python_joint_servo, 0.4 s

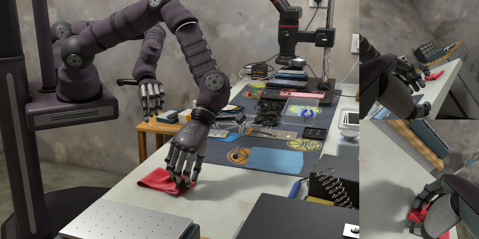R joints 23 48 -54 87 -24 43 102, 230 -790 15, -15 1 -99, -76 -64 10, 25, tips 15 23 139, 21 62 141, 4 63 140, -13 63 136, -28 66 121. L joints -8 90 64 106 24 -12 -107, 225 -434 75, -17 -65 -74, 9 74 -67, 30, tips 15 -20 140, 21 -65 141, 4 -65 141, -13 -65 136, -27 -68 121. Torso joints 429. Camera -153 -1778 564, 32 88 -34, 94 -35 -3
right.servo_j([0.395, 0.840, -0.943, 1.525, -0.424, 0.758, 1.783])
right.gripper.move(0.025)
right.move_thumb(0.015, 0.023, 0.139)
right.move_index(0.021, 0.062, 0.141)
right.move_middle(0.004, 0.063, 0.140)
right.move_ring(-0.013, 0.063, 0.136)
right.move_little(-0.028, 0.066, 0.121)
left.servo_j([-0.134, 1.567, 1.124, 1.842, 0.412, -0.215, -1.865])
left.gripper.move(0.030)
left.move_thumb(0.015, -0.020, 0.140)
left.move_index(0.021, -0.065, 0.141)
left.move_middle(0.004, -0.065, 0.141)
left.move_ring(-0.013, -0.065, 0.136)
left.move_little(-0.027, -0.068, 0.121)
torso.move(0.429)

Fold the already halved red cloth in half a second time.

right.servo_j([0.395, 0.794, -0.938, 1.545, -0.401, 0.750, 1.776])
right.gripper.move(0.029)
right.move_thumb(0.015, 0.019, 0.140)
right.move_index(0.021, 0.063, 0.141)
right.move_middle(0.004, 0.063, 0.141)
right.move_ring(-0.012, 0.064, 0.136)
right.move_little(-0.028, 0.067, 0.121)
left.move_thumb(0.015, -0.021, 0.140)
